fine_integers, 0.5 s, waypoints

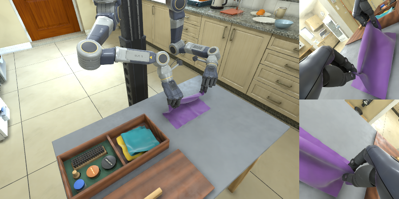R 483 -96 87, -9 0 -100, 99 5 -9, 0, tips 15 40 126, 24 48 125, 9 51 127, -10 43 56, -22 42 51. L 477 122 78, 28 -37 -89, -55 70 -46, 0, tips 16 -44 125, 25 -53 127, 5 -45 124, -10 -43 56, -22 -42 51. Base. Camera 954 -519 654, -65 39 -65, 53 85 -3
48271,-9636,8741,-21206,-22268,1028,0,1521,4027,12569,2427,4838,12512,861,5065,12672,-999,4335,5590,-2187,4169,5107,47690,12216,7841,-9489,27545,-6755,0,1614,-4420,12491,2486,-5326,12653,538,-4527,12440,-1006,-4306,5592,-2173,-4151,5096,0,0,0

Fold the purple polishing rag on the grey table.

51301,-10298,6373,-20770,-21814,1909,0,1616,5930,11818,2126,4004,12132,574,4023,12102,-981,4365,5541,-2121,4080,5186,50273,11593,6036,-9492,27490,-6760,0,1645,-5880,11926,2209,-4370,12221,520,-4105,12212,-1021,-4334,5571,-2132,-4135,5140,8,20,-1
